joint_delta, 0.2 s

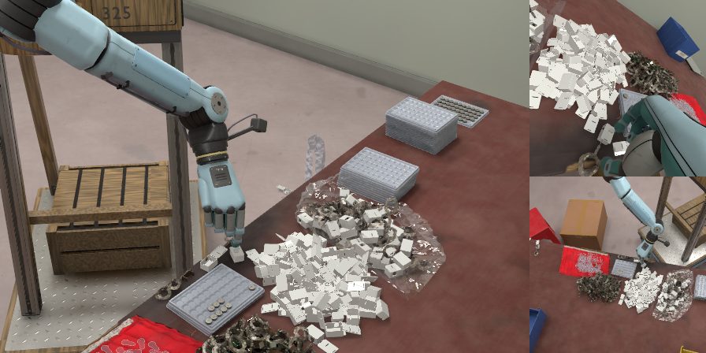R joints -3 74 52 118 46 -66 -54, 648 308 44, 1 0 -100, 97 23 1, 24, tips 15 20 124, 15 74 125, 6 43 74, -10 40 66, -21 39 59. Torso joints 649. Camera 1724 239 901, -82 10 -56, 11 99 1

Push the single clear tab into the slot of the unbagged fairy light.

R498504497496497501501501t500500500i500501500m500500500r500500500l500500500
